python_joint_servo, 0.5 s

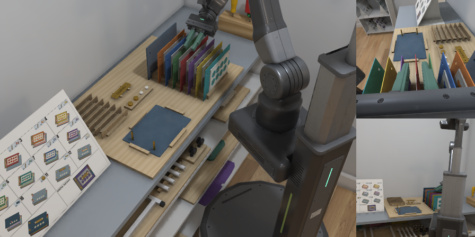R joints 0 43 87 51 93 -138, 432 131 994, -44 78 -44, 87 49 0, 22. Torso joints 474. Base. Camera -764 841 1961, 63 -35 -69, -49 -87 -1
arm.servo_j([0.006, 0.754, 1.513, 0.896, 1.629, -2.409])
arm.gripper.move(0.022)
torso.move(0.474)
base.move(0.000, 0.000, 0.000)

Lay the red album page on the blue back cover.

arm.servo_j([0.004, 0.816, 1.521, 0.892, 1.580, -2.467])
